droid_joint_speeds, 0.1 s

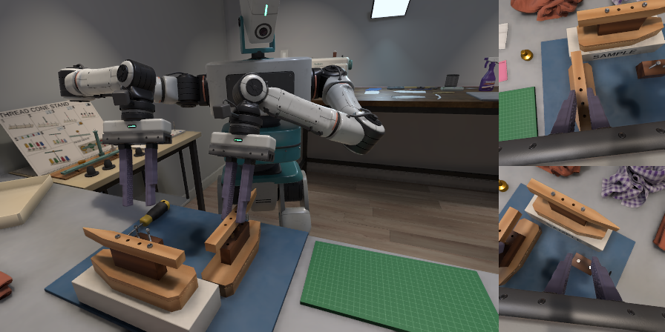R joints 109 63 -99 119 -99 82 62, 486 -279 155, 39 -3 -92, -9 -100 0, 38. L joints 71 2 -63 92 -132 99 51, 514 -82 122, 41 -18 -90, -40 -92 0, 21. Torso joints 299. Camera 982 -40 422, -92 -1 -38, 1 100 -6

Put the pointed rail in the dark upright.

[0.00, 0.01, 0.00, 0.00, 0.00, 0.00, 0.00, 0.70, -0.03, 0.00, -0.03, 0.00, -0.03, -0.03, 0.01, 1.00, 0.000]
